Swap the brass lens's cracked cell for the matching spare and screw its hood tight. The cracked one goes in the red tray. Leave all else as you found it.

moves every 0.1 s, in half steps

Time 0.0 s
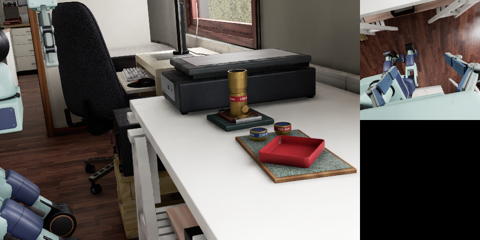C516 R424534504501600499531499405138e358436555

hold
B502498500
B506493500
B511486500
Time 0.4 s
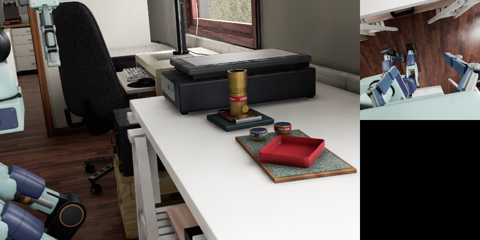C516 R426534502501600499531499405138e359436554

B517480500
B521475500
B525470501
B528467501
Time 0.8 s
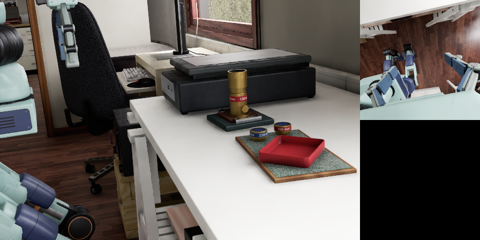C516 R439534494501600499531499405138e370436547

B529465501
B528466500
B527468500
B524471500
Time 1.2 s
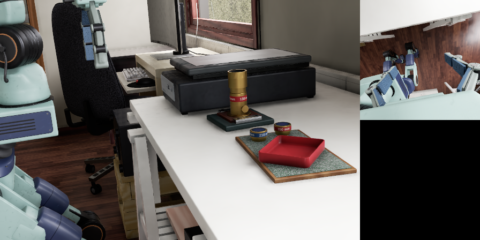C516 R453534485501600499531499405138e387436537

B521475500
B516481500
B511488501
B505494501
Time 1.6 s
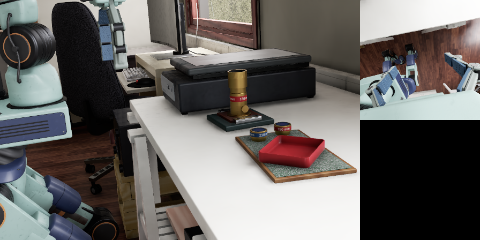C516 R464534479500600499532499405138e397436530

hold
hold
hold
hold
hold
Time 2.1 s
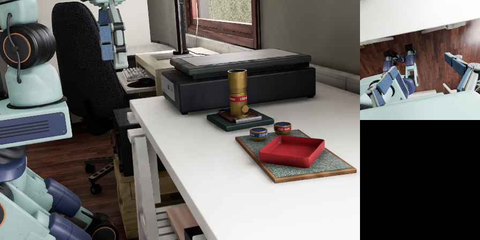C516 R464534479501600499532499405138e397436530

R508500512500506500460
R519502524500516500460
R534504540500532500460
R546504555500544500460
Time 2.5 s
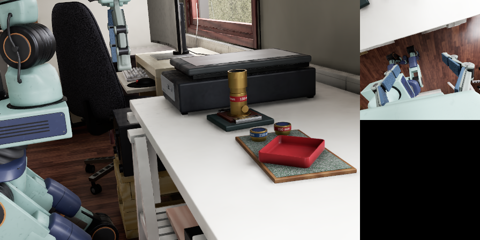C516 R468535484501600499519499402120e398436530

R555504569500558500460
R561504576500570500467
R565506579500578500500
R565506579500580500500
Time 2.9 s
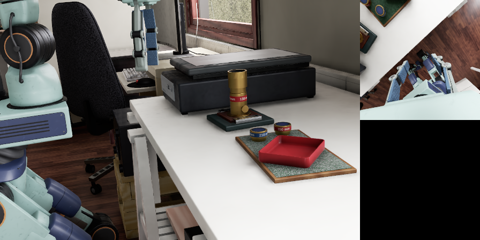C516 R481536500500600499469499405073e404436531

R566506582500580500500
R566508580500580500500
R566508580501582498500
R566508580501582498500
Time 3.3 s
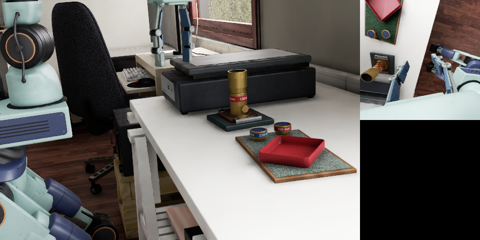C516 R495537518499600499421498439073e415437532

R566506582501582498500
R566508580501580498500
R566508580501580498500
R566510580501580498500
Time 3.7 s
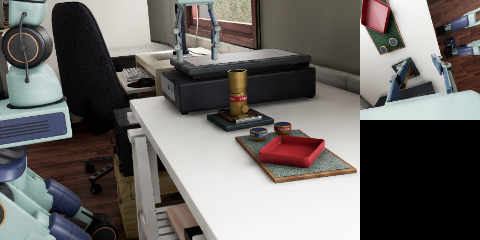C516 R508539534499600500401499487073e428440535

R565510579499580497500
R565512579499580497500
R566512580501580498500
R565514579501576498500
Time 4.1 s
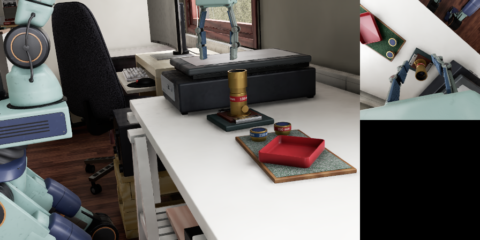C516 R524541553499600500414499552073e442446543

R559516571499566497500
R549518563499554497500
R537518544501538498500
R523516525501522498500
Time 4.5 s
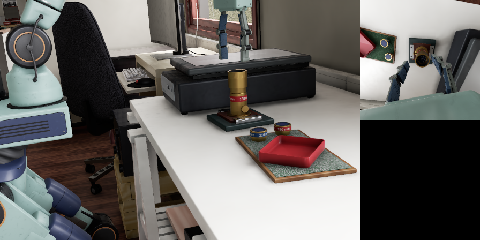C516 R535545567499600500442500581073e452453551

R509508510501510498500
hold
hold
hold
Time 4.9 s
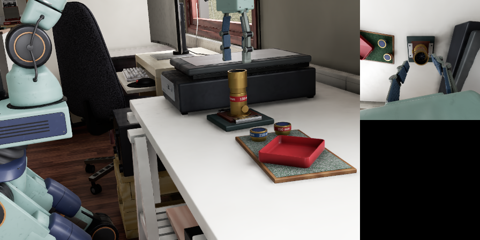C516 R536546568500600500446500584073e453454552

hold
R500512504
R501526509
R499542508
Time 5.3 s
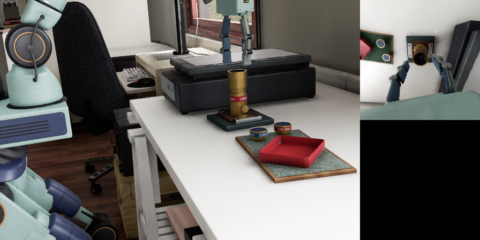C516 R536549569500600500446500584073e454455552

R500548504
R500542500
R500528500
R500514500
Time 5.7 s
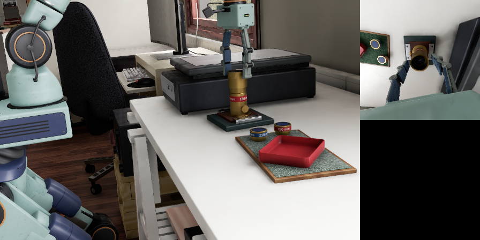C516 R536558570500600500446500584073e456457554

hold
hold
R500498500500500500472
hold
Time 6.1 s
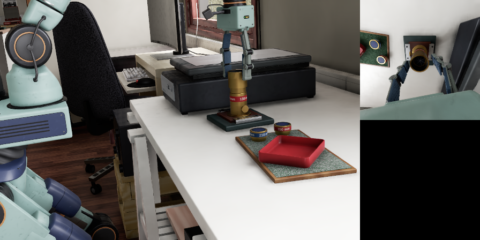C516 R536558570500600500446500584073e456457554

R500500500
hold
hold
hold
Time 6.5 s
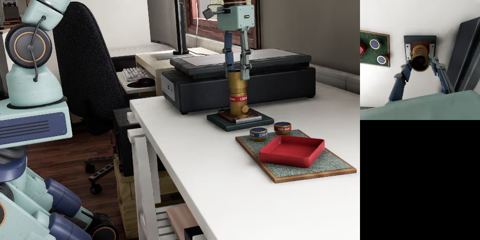C516 R536558569500600500446500584053e456457554

R497500501500498500500
R497502501500488500500
R497502501500480500500
R499502502500482500500
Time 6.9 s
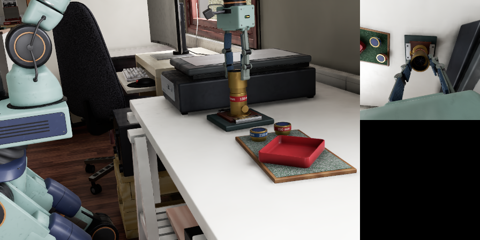C516 R536558569500600500441500581053e456457553

hold
hold
R497502501500460500500
R497502501502422501500
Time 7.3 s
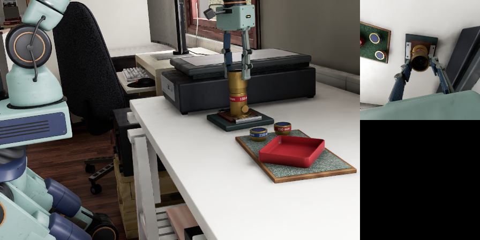C516 R536558569500600500430500572053e456457553

R497502501502400501500
R497502501502390501500
R497502501502388501500
R497502501502388501500e509500469
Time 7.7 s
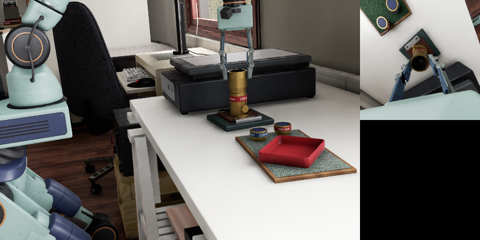C516 R536558569501600499401501512053e457456548

R497502501501388503500
R497502501501386503500
R497502501501386503500
R497502501501388503500
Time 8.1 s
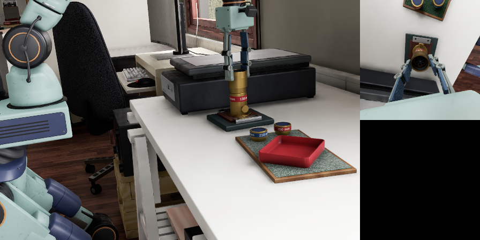C516 R536558569501600500432501427053e458456542

R497502501501390503500
R497502501500388504500
R497502501500388504500e516510469
R497502501501388503500
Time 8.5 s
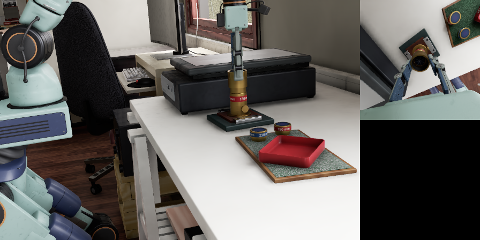C516 R537558569501600500508500400053e460457537

R497502501501388503500
R497502501501390503500
R497502501501388503500
R497502501501388503500
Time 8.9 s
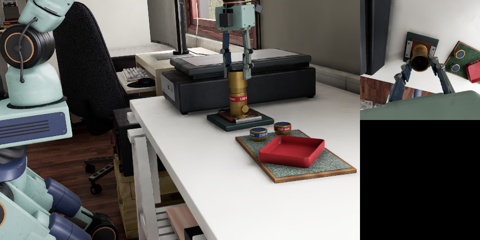C516 R537558569501600500579499439053e462459532

R497504501501390503500
R497504501501390503500e516518469
R497504501501390503500
R497504501501386503500
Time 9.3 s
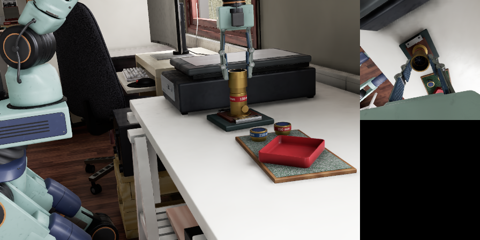C516 R536558569501600500599499517053e464461526

R497504501501386503500
R497504501499388504500
R497504501499390504500e519526471
R499504502499390504500
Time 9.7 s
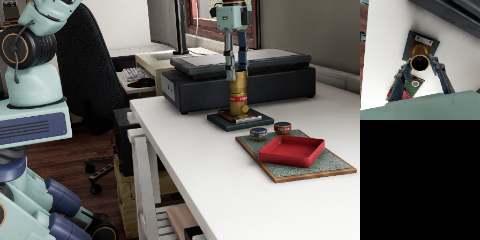C516 R536558569501600500553499585053e467465519

R499504502499398504500
R499504502499412502500
R499504502499448502500
hold
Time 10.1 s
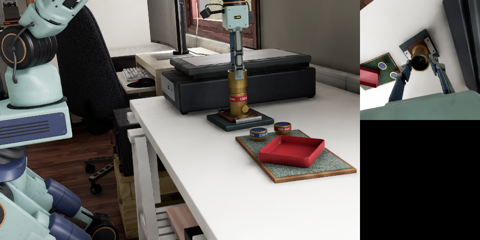C516 R536558569501600501495499600053e469468515

hold
hold
R500500500500500500500
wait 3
R499502502500502500510
R499504504499510502500
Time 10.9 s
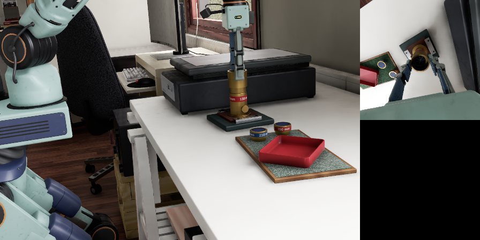C516 R536558569500600501494499600054e469468515

R497504503497540501500
R500500500498572499500
R500498500500594500500
R501500498500604500500
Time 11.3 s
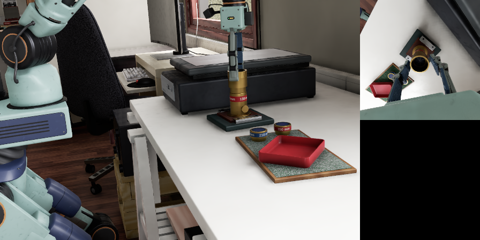C516 R536558570500600500541500591063e468466519

R501500498498608499500
R498498499498610499500
R500498500498610499500e490486522
R500500500500608500500
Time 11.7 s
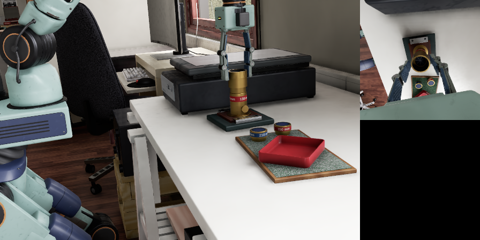C516 R536558570500600500591500542063e465462525

R500502500500610500500
R500500500498610499500
R499498502498610499500
R500498500500610500500
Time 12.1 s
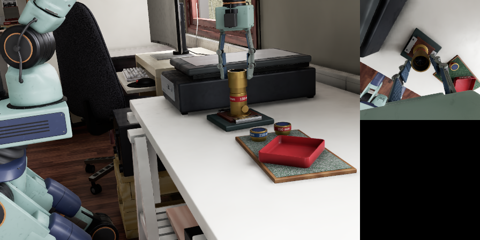C516 R536558570500600500592500462063e463459531

R500500500500612500500
R500500500498610499500
R500500500498608499500e492496521
R500500500498610499500
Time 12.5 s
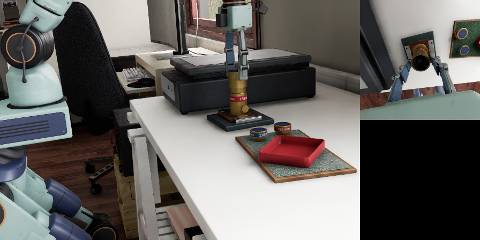C516 R536558570500600500524500403063e460458536

R501500498500610500500
R499498502500610500500
R500500500498610499500
R500500500498610499500
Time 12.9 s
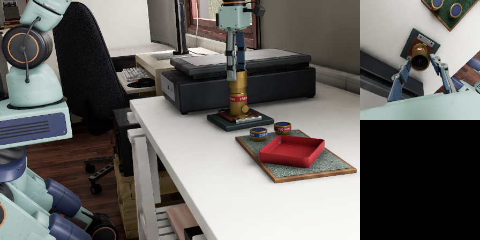C516 R536558570500600500445500416063e459457542

R500500500500610500500
R500500500500612500500
R500500500498608499500e496498518
R500500500498608499500
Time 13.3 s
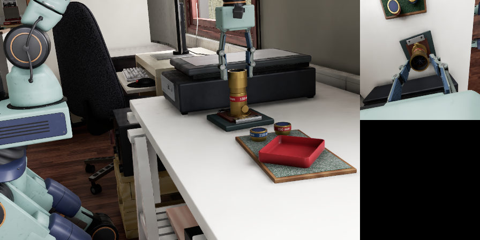C516 R536558570500600500401500484063e457456547

R501500498498612499500
R500500500498610499500
R500500500500598500500
R500500500500586500482
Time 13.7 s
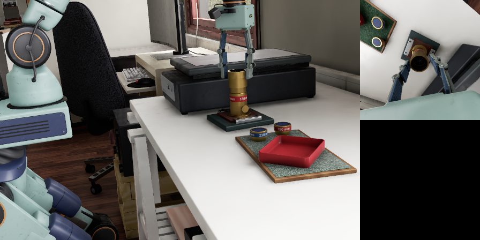C516 R536558570500600500420500560063e456456551

R500500500500552500500
R500500500500522500500
hold
R497500501500492500500
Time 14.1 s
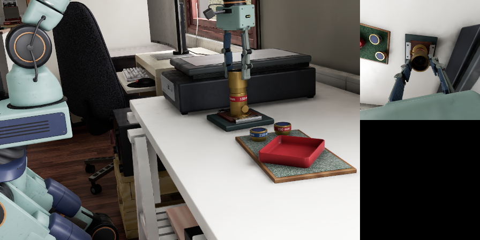C516 R536558569500600500438500578053e456456553

R497500503500460500500
R497500503500426500500
R497500503500404500500
R497500503500390500500
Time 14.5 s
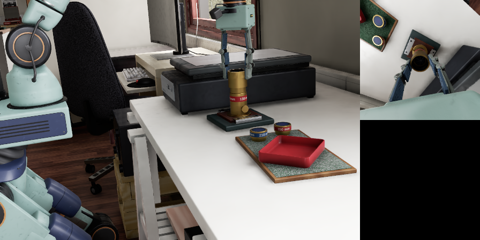C516 R536558569500600500409500541053e456456550

R497500503500388500500
R497500503502388501500e509500469
R497500503502384501500
R497500503502386501500
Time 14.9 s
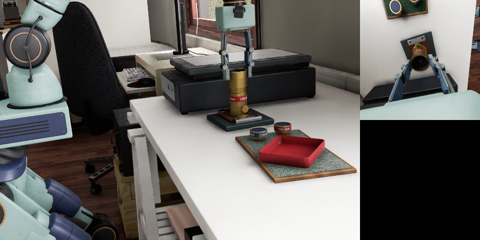C516 R536558569501600500408500462053e458456545

R497500503501384503500
R497500503501386503500
R497500503501388503500
R497500503501386503500
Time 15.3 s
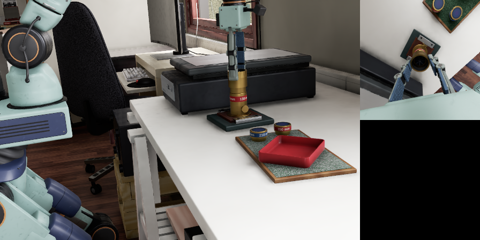C516 R536558569501600500456500410053e459457540

R497500503501384503500e512508468
R497500503501386503500
R497500503501386503500
R497502503501388503500
